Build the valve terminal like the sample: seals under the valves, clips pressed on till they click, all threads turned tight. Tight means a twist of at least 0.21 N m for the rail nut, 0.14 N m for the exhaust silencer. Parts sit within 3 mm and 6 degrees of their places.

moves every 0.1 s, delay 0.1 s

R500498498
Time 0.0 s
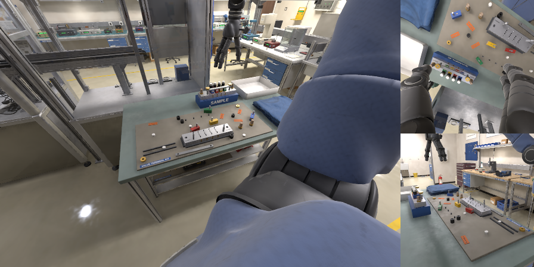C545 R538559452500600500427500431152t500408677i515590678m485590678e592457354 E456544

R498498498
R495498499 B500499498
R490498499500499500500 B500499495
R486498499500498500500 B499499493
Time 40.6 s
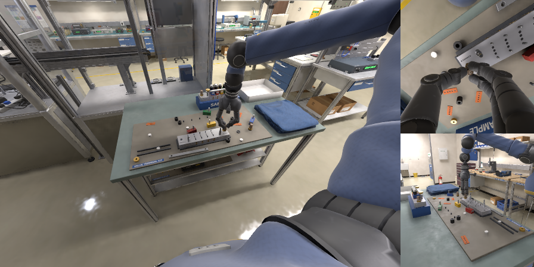C545 R535624392500600500408500540001t500489676i515511678m485514677e629502353 E481544

R498498498500548500500
R498498498500547500500e493487498
R498498498500543499500
R498498499500532499500
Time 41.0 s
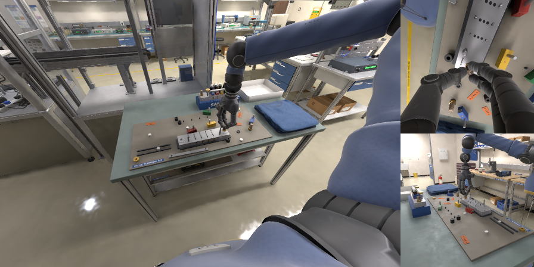C545 R534624391500600500456500590001t500488676i515510678m485514677e628501353 E481544

R499498499500521500500
R500498499500511501500t500506498i500494497m500494498
R500498499t500507497i500493497m500493498
Rt500508497
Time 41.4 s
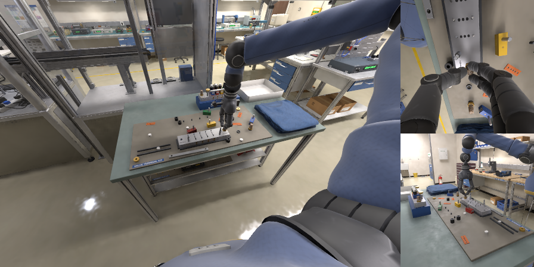C545 R534624391500600499489501599001t500488676i515510678m485514677e628499353 E481544

hold
Rt500506498i500495498m500495498
Rt500502499i500498499m500499499
Rt500499500i500501500m500501500
Rt500498500i500502500m500502500
R500498499t500496500i500504500m500503500
Rt500495500i500506500m500505500
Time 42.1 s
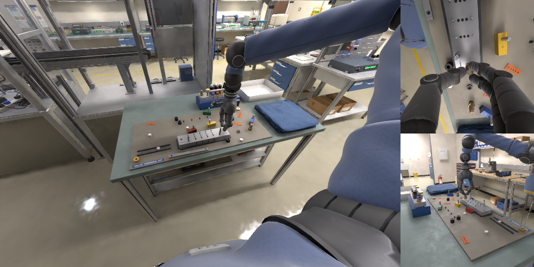C545 R534624391499600499489501599004t500487676i515511678m485515678e628499353 E481544

Rt500494500i500510500m500507500
Rt500495500i500509499m500506500
Rm500501500
Ri500501500m500498500
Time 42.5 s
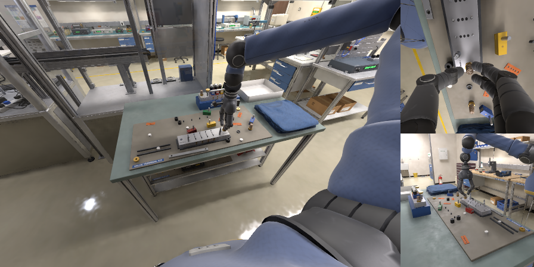C545 R534624391499600499489501599018t500481676i515520678m485522678e628499353 E481544

Ri500498500
hold
Ri500498500
hold
R499497499
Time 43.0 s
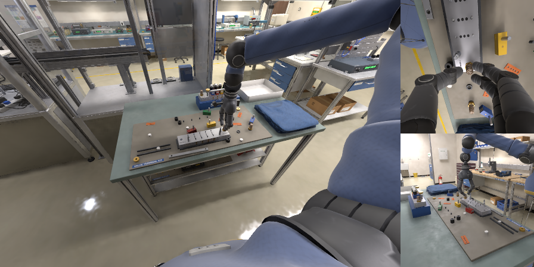C545 R534624391500600499489500599018t500479676i515520678m485520678e628499353 E481544

R499494499
R499491499501498499500
R500491498501492499500
R500493498500483500500
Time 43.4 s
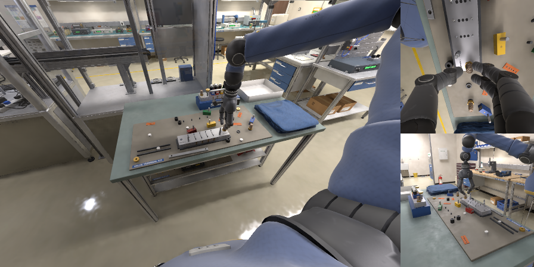C545 R534621391500600500487500599018t500479676i515519678m485520678e627498352 E481544

R501496499500471500500
R502498500500461500500
R501498500500455500500e496489497
R501498500500453500500
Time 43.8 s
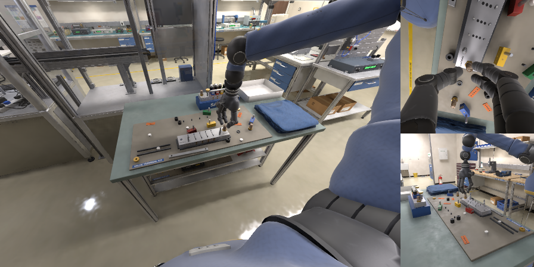C545 R535620391500600500444500583018t500479676i515519678m485520678e627495351 E481544

R501498501500452500500
R501499501500452500500
R500498501500452500500e498497499
R500498501500452500500
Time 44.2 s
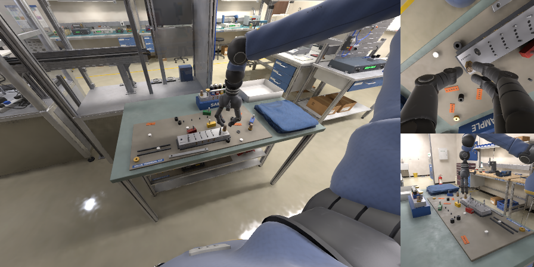C545 R535621392500600500404500526018t500479676i515519678m485520678e625490350 E481544

R499498502500452500500
R499498502501451500500e496495500
R498499501501452500500
R498499500500452500500
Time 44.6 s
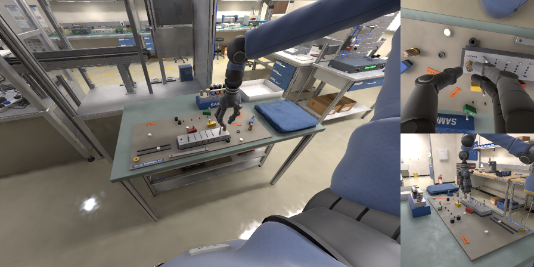C545 R535620393500600500410500457018t500479676i515519678m485520678e623487349 E481544

R498498500500452500500
R497498500500451500500e495495500
R497498500500450500500
R497499499500449500500
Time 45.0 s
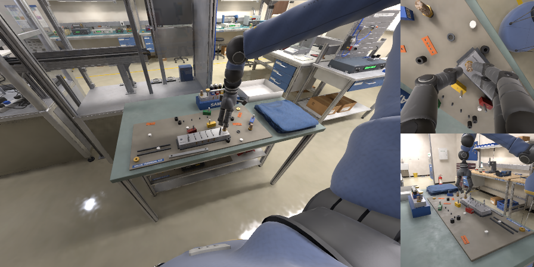C545 R534620394500600500460500408018t500479676i515519678m485520678e620484349 E481544

R497498499501449500500e494493499
R497498498501450500500
R497499498500450500500
R497498498500450500500
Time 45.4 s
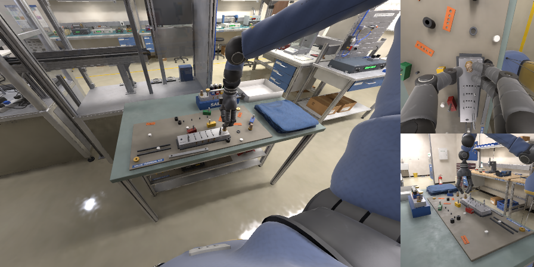C545 R533620394500600500533500406018t500479676i515519678m485520678e616480348 E481544

R497498498500450501500e496495499
R498498497500449501500
R499499496500449500500
R499499496500450500500e493493498
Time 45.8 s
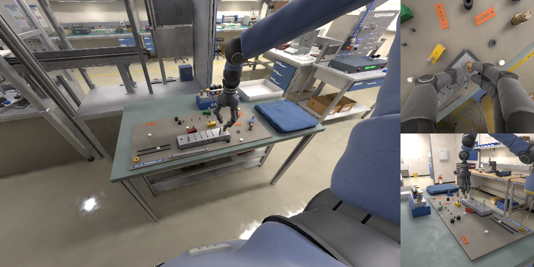C545 R532621393500600500588500453018t500479676i515519678m485520678e613476347 E481544

R498498496500450500500e495494498
R499498496500449500500e495494498
R500498496500449500500
R500499497500450501500
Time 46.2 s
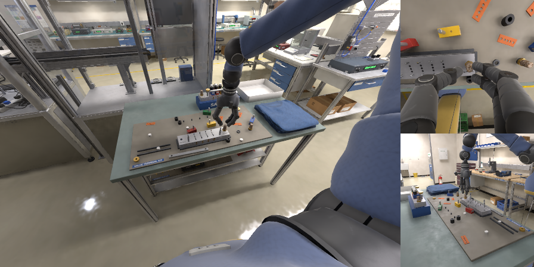C545 R532620392500600500597500525018t500479676i515519678m485520678e609471346 E481544

R501498497500450501500e501498499
R501498497501452500500e518518505
R502500497501458500500e528532509
R502504498500469500500e518525508
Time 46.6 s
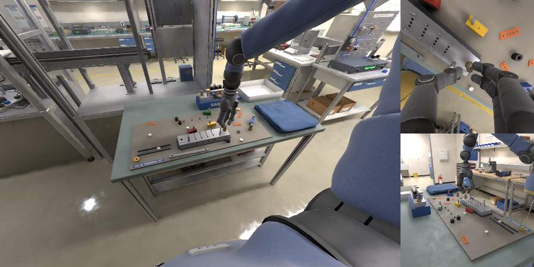C544 R533620392500600500557500582018t500479676i515519678m485520678e611471346 E481544

R500505499500481500500e504511506
R498505498500491499500e498505505
R498505497
hold
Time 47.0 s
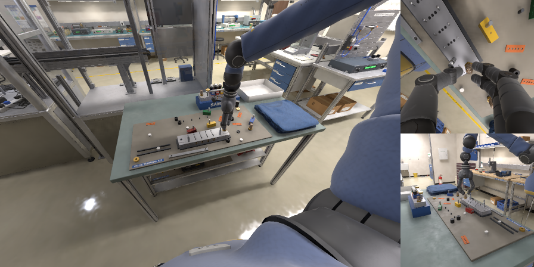C545 R533623391500600500534500594018t500479676i515519678m485520678e615477348 E481544

hold
hold
hold
Rt500504500i500496500m500496500
R499499499
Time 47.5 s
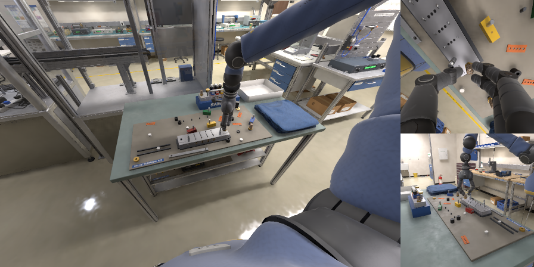C545 R533623391500600500535500594018t500479676i515519678m485520678e614478348 E481544

Rt500504500i500496500
R500499499t500504500i500496500m500496500
Rt500504500i500496500m500501500
Rt500504500i500495500
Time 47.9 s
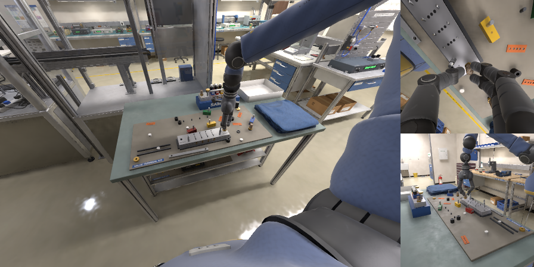C545 R533624391500600500535500594010t500483676i515516678m485517678e614478348 E481544

Rt500504500i500495500
Rt500499500i500494499
Ri500493499
Rt500503499i500497499m500499500
Rt500507498i500494498m500496499
Rt500511496i500492496m500494498
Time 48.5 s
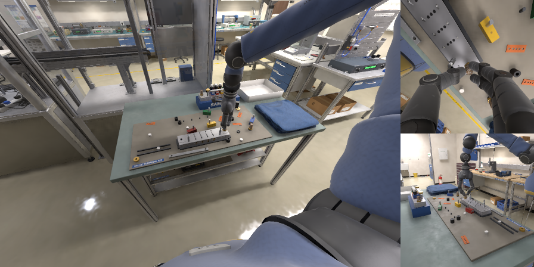C545 R533624391500600500535500594006t500486676i515512679m485517678e614478348 E481544

Rm500494498
hold
R500498499500502500500t500509496i500491496
R499498499500508500500
R499499499500518500500
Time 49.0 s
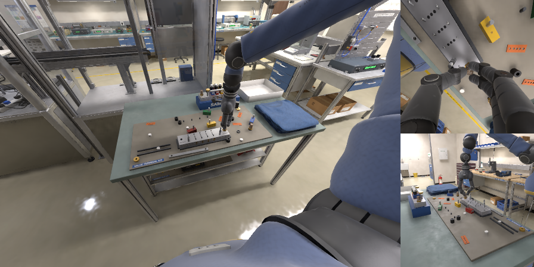C545 R533624391500600500536500593003t500488676i515512678m485515677e614478348 E481544

R498498500500531500500i500492497
R498498500500540500500t500506498i500494498m500497499e510516506
R498498501500546500500t500507497i500493497e513521507
R499499501500548500500t500508497i500492497m500495498
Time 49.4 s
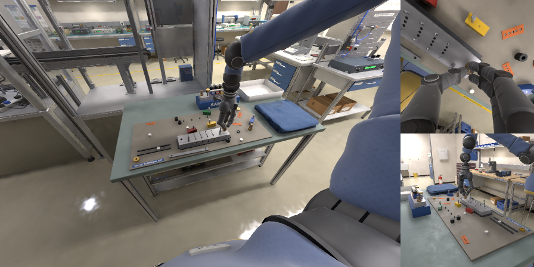C545 R533624392500600500570500571002t500489676i515511678m485515677e616481349 E481544

R499499501501549500500e506513504
R499499501501550499500t500509496
R500499501500551499500e505512505
R500498501500551500500
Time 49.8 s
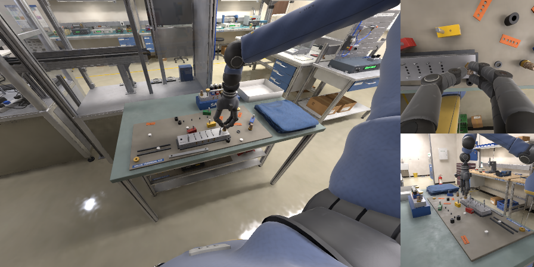C545 R532624393500600500600500508002t500489676i515511678m485515677e619486351 E481544

R501498501500551500500
R501499501500551500500e506511503
R501499501500551500500
R501498500500551499500e506512503
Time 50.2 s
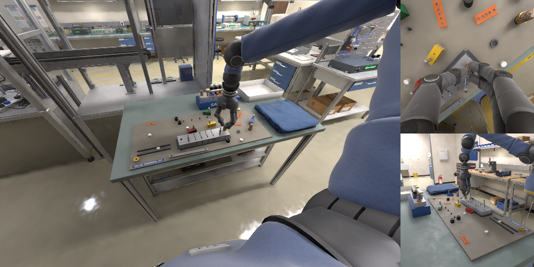C545 R533624394500600500578500438001t500489676i515511678m485515677e621490352 E481544

R501498500500551499500
R502499499500551500500
R502498499500550500500e507510501
R502498498500549499500
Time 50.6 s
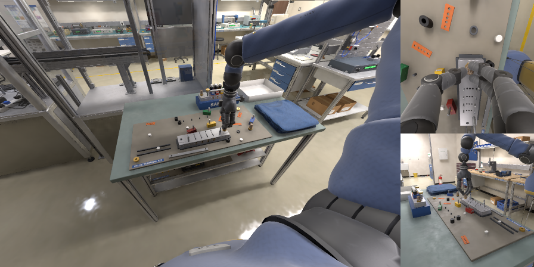C545 R534624394500600500515500401001t500489676i515511678m485515677e624493352 E481544

R501498498500549499500e506511502
R500499498500549500500
R501499498500549500500
R500499497500549499500e506507501
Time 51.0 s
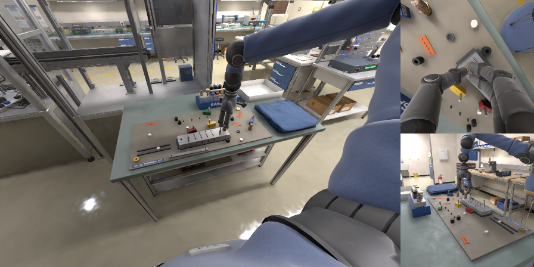C545 R535624394500600500446500416000t500489676i515510678m485515677e626497352 E481544

R500499497500549499500
R499499497500548500500e505509501
R499499497500549500500
R499499497500549500500e505510501
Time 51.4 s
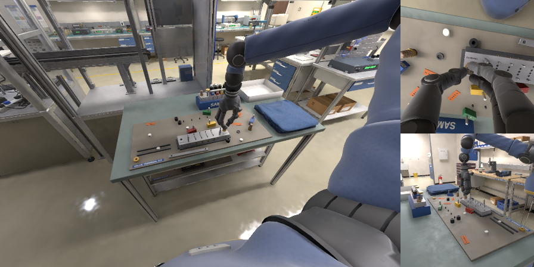C545 R535624393500600500404500472000t500489676i515510678m485515677e628499353 E481544

R498498497500548500500
R498498497500548500500e503510502
R498499498500549499500
R497499498500549500500
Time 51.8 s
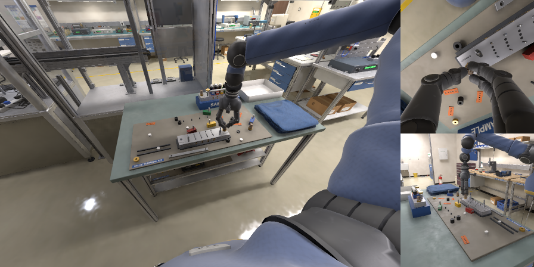C545 R535624392500600500409500542000t500489676i515510678m485515677e629502353 E481544

R497498498501548500500
R498498499500546500500e495487497
R498499499500543500500
R498498499500533500500
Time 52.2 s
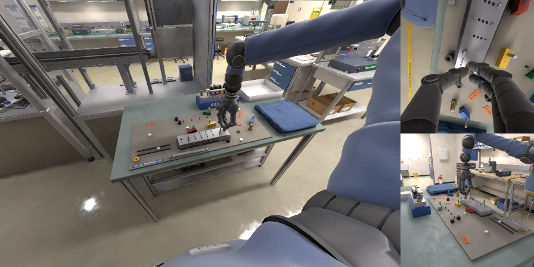C545 R534624391500600500458500591000t500489676i515510678m485515677e628501353 E481544

R499498500500522500500
hold
R500498499501503500500
hold
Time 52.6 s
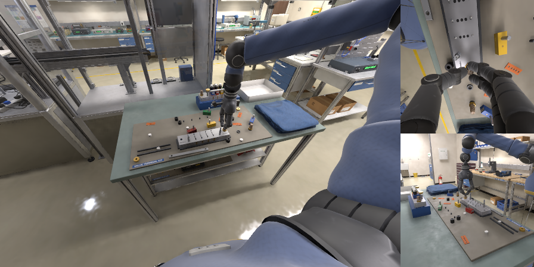C545 R534624391500600499491501600000t500489676i515509678m485514677e627499353 E481544

hold
Rt500508497
Rt500503498i500498498m500498499
Rt500495500i500505500m500502501
Rt500490501i500509500m500505501
Rt500490501i500510501
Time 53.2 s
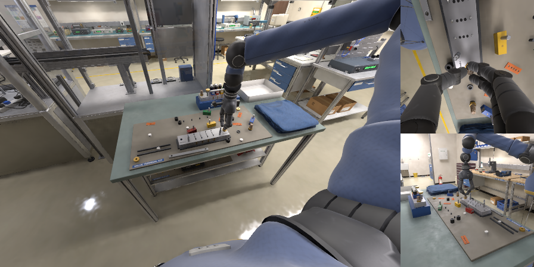C545 R534624391500600500492500600002t500488675i515510677m485515677e628499353 E481544

Ri500510501m500505501
R499499499i500507501m500502501
Ri500502500
Rt500501500i500499500
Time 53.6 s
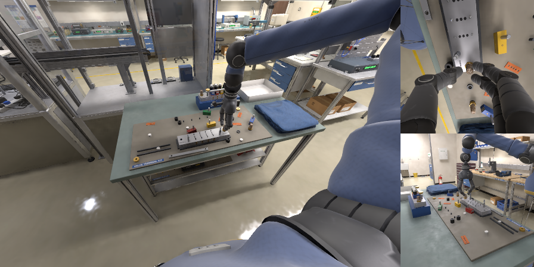C545 R534624391500600500492500600020t500479676i515521678m485520678e628499353 E481544

Rt500501500i500498500m500499500
hold
Ri500499500
R499497499
R499493499
R499490499500498500500
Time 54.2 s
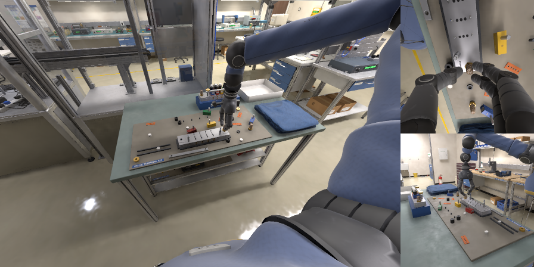C545 R534624391500600500492500600018t500479676i515520678m485520678e628499353 E481544

R500491499500492500500
R501493499500484500500
R501496499500471500500
R501498500500460500500
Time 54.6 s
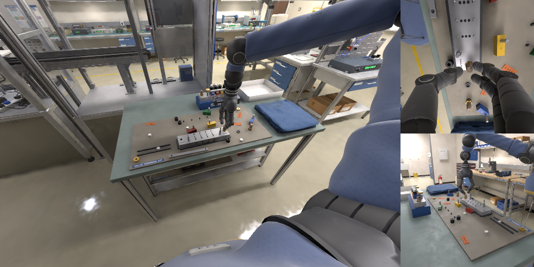C545 R534621391499600500480500598018t500479676i515520678m485520678e628497351 E481544

R501498500500454499500
R501498500500453500500
R501498500500452500500
R501498501501451500500
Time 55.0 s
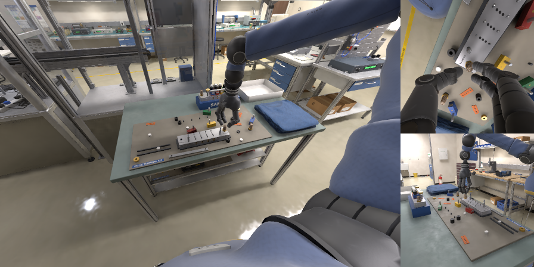C545 R535620392500600499426500567018t500479676i515520678m485520678e626493350 E481544

R501498502501451500500
R500499502500452500500
R499499501500452500500e496496500
R498498501500451500500
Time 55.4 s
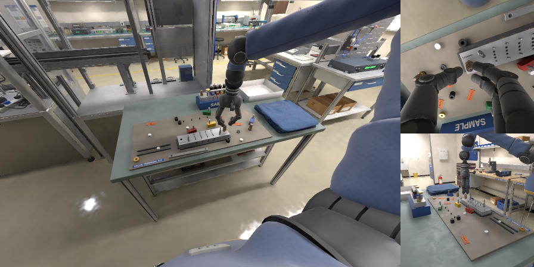C545 R535620393500600500400500502018t500479676i515520678m485520678e624489349 E481544

R499498501500451500500
R498498501500451500500e496495500
R498499500501452500500
R498499500501452500500
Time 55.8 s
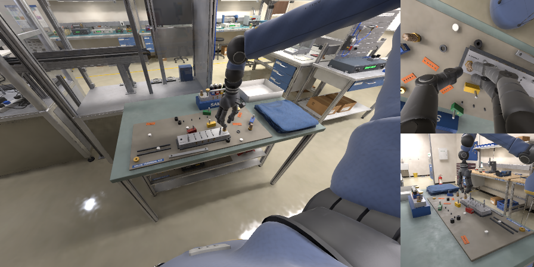C545 R535620394500600499424500436018t500479676i515520678m485520678e622486349 E481544

R497498500500451500500
R497498499500451500500e494495501
R496498499500450500500
R497499498500450500500
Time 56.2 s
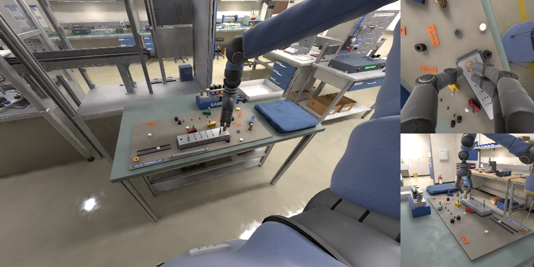C545 R534620394500600500484500401018t500479676i515520678m485520678e618482349 E481544

R497499498500450500500
R497498498500449501500e496495499
R497498497500449501500
R498498497501449500500
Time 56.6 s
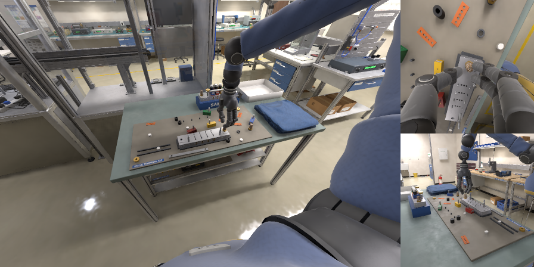C545 R533621394500600499555499417018t500479676i515520678m485520678e615478348 E481544

R498498497501449500500e494493498
R498498496500449500500
R499499496500449500500
R499498497500450500500
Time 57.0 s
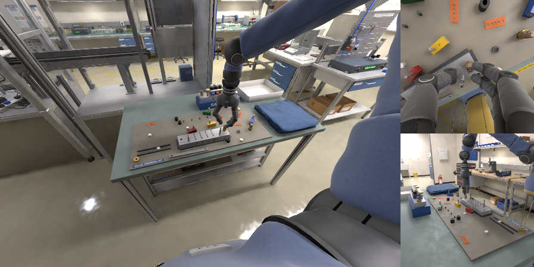C545 R532621393500600500597500477018t500479676i515520678m485520678e611474347 E481544

R500498496500450500500e496494497
R500498496500450501500
R502499497500452500500e499497498
R501498497500453500500e513513504
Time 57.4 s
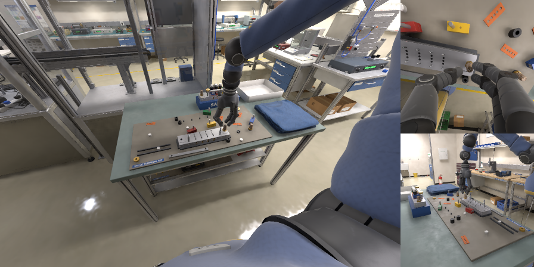C545 R533620392500600500587500549018t500479676i515520678m485520678e609469345 E481544

R501499497500456500500e527531510
R502503498500467500500e522528509
R501506498500478500500
R498506498500488500500
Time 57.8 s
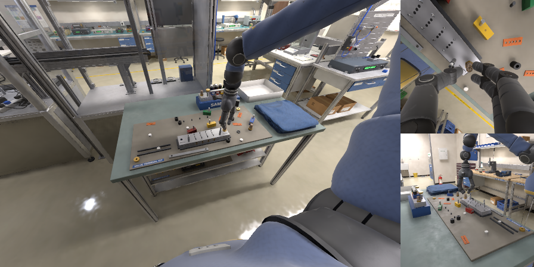C545 R533621391500600500544500590018t500479676i515520678m485519678e615477347 E481544

R498505498
hold
R500501499
hold
